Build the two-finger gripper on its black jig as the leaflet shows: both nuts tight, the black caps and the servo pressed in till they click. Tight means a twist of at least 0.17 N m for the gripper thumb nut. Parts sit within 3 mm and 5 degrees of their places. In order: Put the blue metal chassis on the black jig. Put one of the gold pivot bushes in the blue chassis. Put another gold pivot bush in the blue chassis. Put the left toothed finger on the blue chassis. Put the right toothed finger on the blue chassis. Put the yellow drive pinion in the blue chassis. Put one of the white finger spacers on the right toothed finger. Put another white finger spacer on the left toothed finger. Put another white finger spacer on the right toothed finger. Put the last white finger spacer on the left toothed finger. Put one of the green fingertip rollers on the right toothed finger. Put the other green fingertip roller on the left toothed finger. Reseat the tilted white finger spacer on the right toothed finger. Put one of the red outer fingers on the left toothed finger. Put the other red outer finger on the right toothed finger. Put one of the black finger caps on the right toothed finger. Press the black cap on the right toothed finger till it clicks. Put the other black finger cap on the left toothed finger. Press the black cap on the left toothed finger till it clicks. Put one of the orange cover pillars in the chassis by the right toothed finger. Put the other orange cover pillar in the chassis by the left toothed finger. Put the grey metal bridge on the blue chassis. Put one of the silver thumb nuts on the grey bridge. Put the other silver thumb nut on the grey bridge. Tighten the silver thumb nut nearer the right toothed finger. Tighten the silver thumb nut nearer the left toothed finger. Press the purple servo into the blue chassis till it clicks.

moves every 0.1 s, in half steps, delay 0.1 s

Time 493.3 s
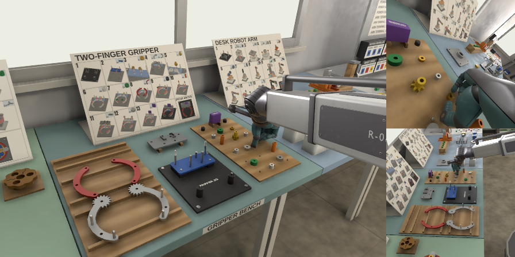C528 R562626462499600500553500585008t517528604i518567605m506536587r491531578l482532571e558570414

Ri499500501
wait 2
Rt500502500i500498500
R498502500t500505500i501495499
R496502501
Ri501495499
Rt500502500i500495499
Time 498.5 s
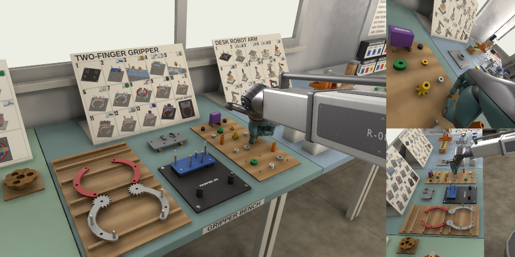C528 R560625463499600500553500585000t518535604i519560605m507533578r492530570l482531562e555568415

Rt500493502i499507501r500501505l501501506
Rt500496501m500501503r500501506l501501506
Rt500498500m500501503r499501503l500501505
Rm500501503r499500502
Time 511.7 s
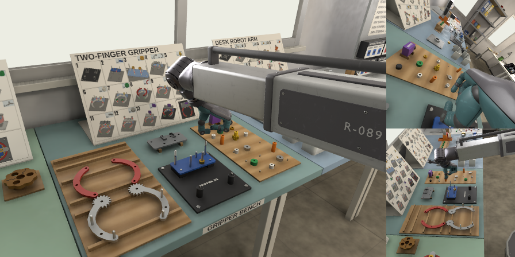C528 R524607446499600500594501535008t517529604i518567605m506536587r492532578l482532570e515554414

R547506595502458500500
R547508595502458500500
R547510595504458501500
R546514591504458501500
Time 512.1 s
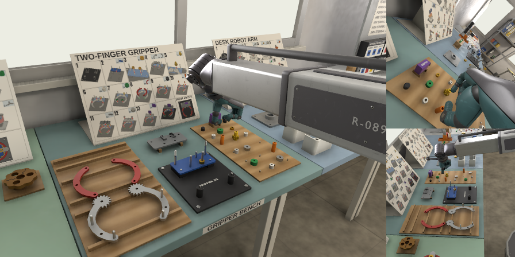C528 R534608466499600499578501563008t517529604i518567605m506536587r492532578l482532570e528555426

R541524581502462500500
R533534566502466500500
R522538543502474502500
R511536521502484502500
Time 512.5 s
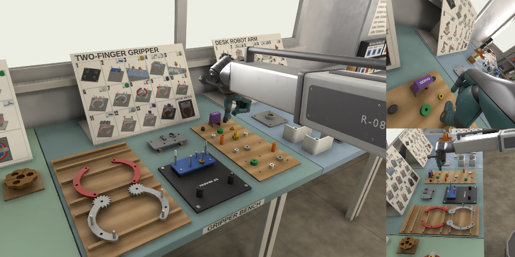C528 R542614483499600499557501582008t517529604i518567605m506536587r492532578l482532571e539561436

R505524505
hold
hold
hold
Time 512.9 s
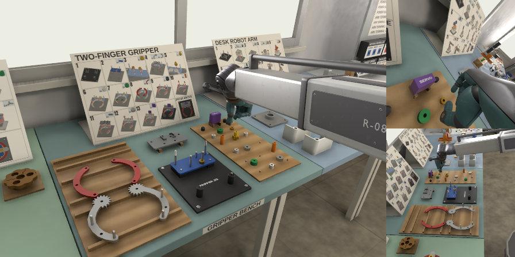C528 R543618484499600500553500584008t517529604i518567605m506536587r492532578l482532571e540563436

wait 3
R500502502
R500506502
R500510500
R500510500
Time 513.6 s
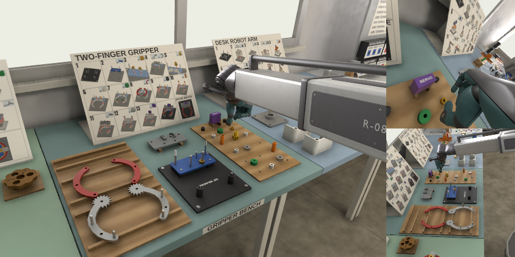C528 R543619484499600500554500584008t517529604i518567605m506536587r492532578l482532571e540564436

R500510500
R500510500
R500510500
R500510500
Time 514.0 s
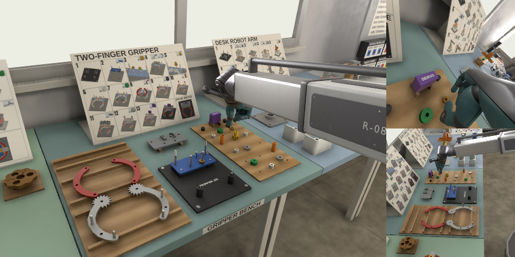C528 R543621484499600500554500584008t517529604i518567605m506536587r492532578l482532571e540566436

R500510500
R500510502
R500510502
R502508500
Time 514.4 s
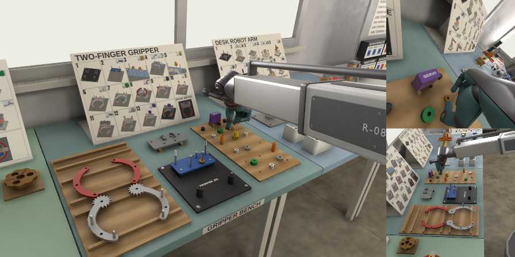C528 R543623484499600500554500584008t517529604i518567605m506536587r492532578l482532571e540568436

R500508500
R500510500
R500510502
R500506502
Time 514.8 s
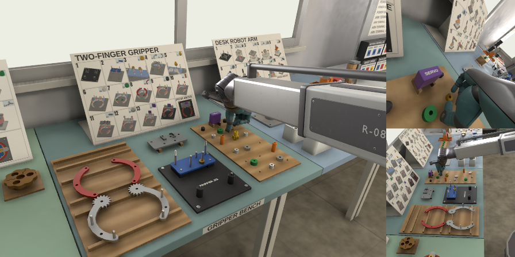C528 R543625484499600500554500584008t517529604i518567605m506536587r492532578l482532571e540570436

R500504500
R500504500
R500504500
R500504500
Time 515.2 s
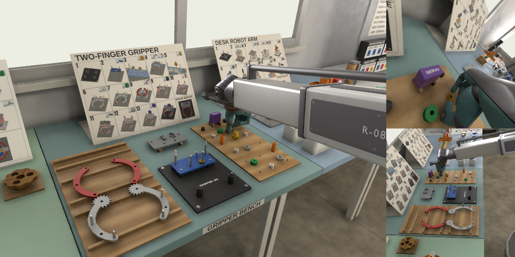C528 R543626484499600501554500584008t517529604i518567605m506536587r492532578l482532571e540571436

R500500500
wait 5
Rt501501500i500499499
Rt500504500i500495499
R500502502t500505500
Ri501495500
Ri501495499
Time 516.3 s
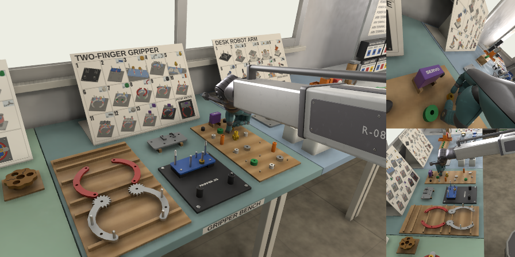C528 R543626484499600500554500584002t517532604i518563604m506536587r492532578l482532571e540571436

Ri500498500
Rt500499499i500499499m500500499r500499499l501500499
Rt500501498i500498498m500498496r500499496l501499496
Rt501501498
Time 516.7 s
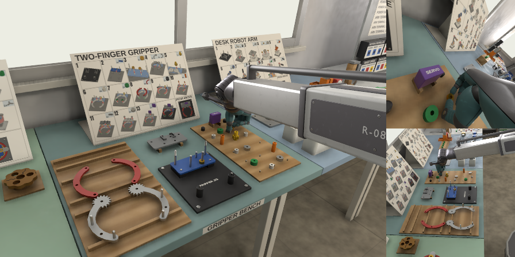C528 R543626484499600500554500584001t517532604i519561604m506536586r492531578l482532570e540571436

Rt501504499i501496499m500498496r500499496l501499496
R500502500m500498496r500499496l501500496
Rm500498496r500499496l501500496
R500504500t500502499m500499496r500499496l501500497
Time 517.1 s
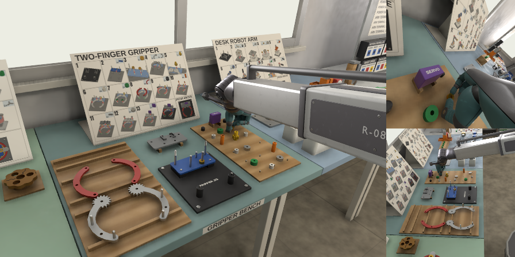C528 R543626484499600500554500584000t518534603i519560604m506533581r492530573l483531564e540571436

Ri500496498m500499496r500499496l501500497
Rr500499496
Rm500500497
hold
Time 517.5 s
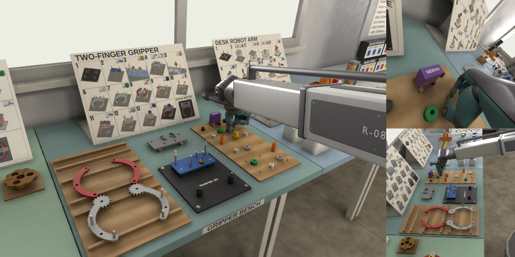C528 R543626484499600500554500584000t518535603i519560604m506532576r492529568l483531560e540571436

hold
Rr500501498
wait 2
R500488500
R500470498500504500500
R492454487500512500500
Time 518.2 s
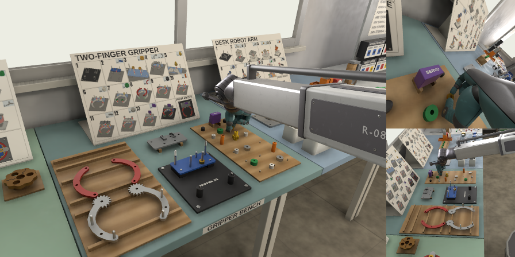C528 R543624484499600500554500584000t518535604i519559604m507532575r492529567l483531560e540568436

R482444472500518500500
R469450450500524500500
R461460431500528500500
R453472419498528498500
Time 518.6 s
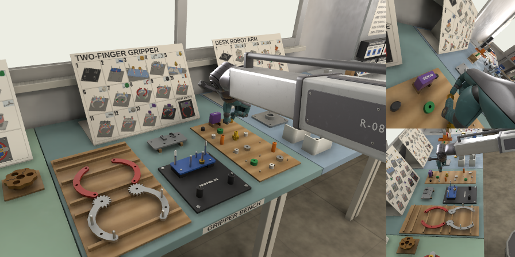C528 R538613475498600501566500575000t518535604i519559604m507532575r492529567l483531560e531559428

R450482416498528498500
R451486418498528500500
R450488416498530500500
R450488416498530500500
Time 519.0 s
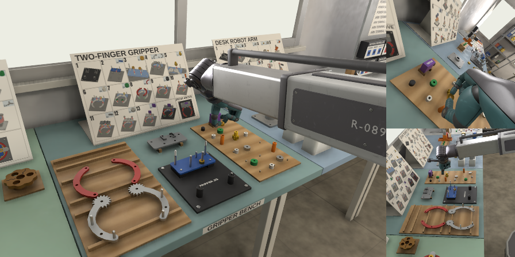C528 R527609457499600501581500559000t518535604i519559604m507532575r492529567l483531560e519555414

R450488416498528500500
R450490416498528500500
R452490416498528498500
R450492416498530498500
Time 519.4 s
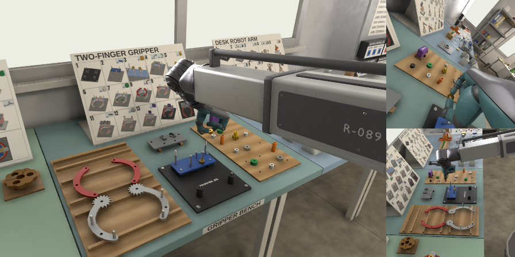C528 R516607438499600502592500540000t518535604i519559604m507532575r492529567l483531560e506553402

R453494418498528500500
R458500425496526501500
R463510436496522501500
R474522459498516500500
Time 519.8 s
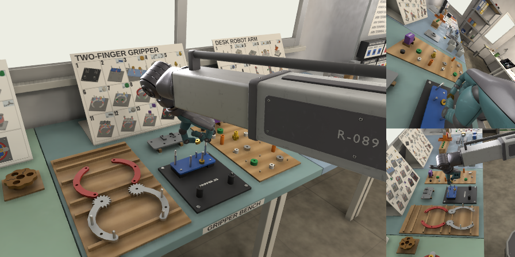C528 R507606420500600502598500520000t518535604i519559604m507532575r492529567l483531560e496553392

R487528480498510500500
R495520495
hold
hold
